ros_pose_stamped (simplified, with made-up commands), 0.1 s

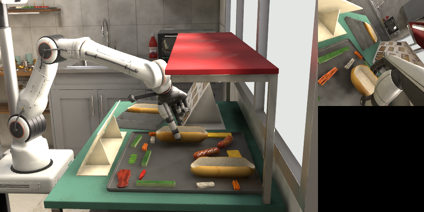R 676 -41 58, 34 0 -94, -1 100 0, 85, tips 21 13 177, 33 119 178, 9 119 178, -14 59 82, -30 59 74. Base. Camera 720 -1406 540, -8 96 -27, 100 8 -2
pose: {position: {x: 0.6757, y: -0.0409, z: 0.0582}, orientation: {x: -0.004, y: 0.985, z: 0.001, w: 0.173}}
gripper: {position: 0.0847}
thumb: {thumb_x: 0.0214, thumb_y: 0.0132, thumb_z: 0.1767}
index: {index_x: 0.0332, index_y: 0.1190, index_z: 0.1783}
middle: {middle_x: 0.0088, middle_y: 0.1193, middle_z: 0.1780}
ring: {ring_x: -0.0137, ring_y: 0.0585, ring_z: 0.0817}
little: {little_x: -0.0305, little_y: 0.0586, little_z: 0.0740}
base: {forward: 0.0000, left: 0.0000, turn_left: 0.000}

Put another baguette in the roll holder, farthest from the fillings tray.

pose: {position: {x: 0.6581, y: -0.0174, z: 0.0742}, orientation: {x: 0.007, y: 0.984, z: -0.001, w: 0.177}}
gripper: {position: 0.0697}
thumb: {thumb_x: 0.0215, thumb_y: 0.0229, thumb_z: 0.1766}
index: {index_x: 0.0327, index_y: 0.1146, index_z: 0.1783}
middle: {middle_x: 0.0089, middle_y: 0.1139, middle_z: 0.1777}
ring: {ring_x: -0.0147, ring_y: 0.0590, ring_z: 0.0804}
little: {little_x: -0.0304, little_y: 0.0591, little_z: 0.0723}
base: {forward: 0.0002, left: 0.0001, turn_left: 0.000}
